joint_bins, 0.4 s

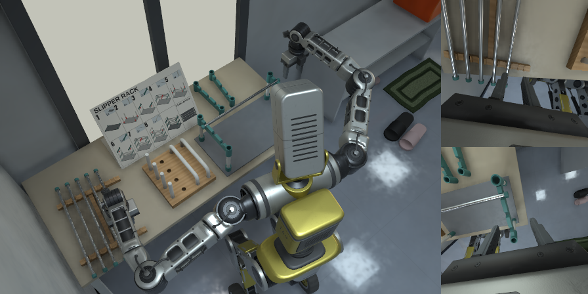R joints 102 43 -90 67 95 -101 13, 542 -307 265, 0 0 -100, 21 -98 0, 64. L joints 108 110 -110 108 84 -89 3, 262 528 124, 0 -1 -100, 5 -100 1, 30. Torso joints 337. Base. Camera -409 467 1573, 48 -23 -85, -43 -90 0

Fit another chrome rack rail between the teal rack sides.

128 128 128 128 128 128 128 147 128 132 127 121 126 130 124 69 128 128 128 128
